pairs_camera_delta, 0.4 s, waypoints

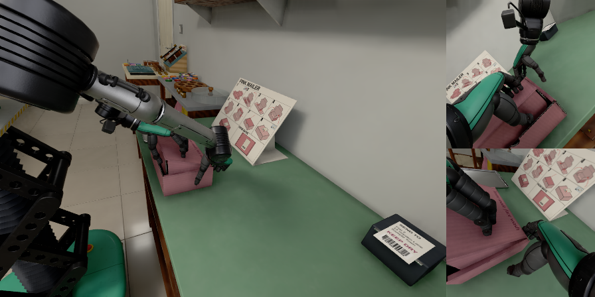R -58 78 661, -39 73 56, 39 -42 82, 83, tips 15 -2 124, 21 97 125, 4 96 125, -13 96 122, -27 97 106. L -158 24 643, 24 83 50, -96 27 1, 59, tips 17 -5 124, 21 -79 126, 4 -79 125, -12 -74 122, -27 -76 109. Base. Camera 457, 9 -87 -49

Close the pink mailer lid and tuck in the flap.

R: position x=-1 y=+1 z=+0 rotation rx=+0.0 ry=-0.5 rz=-0.1 grip=-4 thumb thumb_x=+0 thumb_y=+0 thumb_z=+0 index index_x=+1 index_y=-7 index_z=+1 middle middle_x=+0 middle_y=+0 middle_z=+0 ring ring_x=+0 ring_y=+0 ring_z=+0 little little_x=+0 little_y=+0 little_z=+0 | L: position x=-14 y=+4 z=+4 rotation rx=-0.3 ry=-0.9 rz=+3.6 grip=-12 thumb thumb_x=-1 thumb_y=-7 thumb_z=+0 index index_x=+0 index_y=+1 index_z=+0 middle middle_x=+0 middle_y=+1 middle_z=+1 ring ring_x=+0 ring_y=-1 ring_z=+0 little little_x=+0 little_y=+0 little_z=+0 | base forward=+0 left=+0 turn_left=+0.0
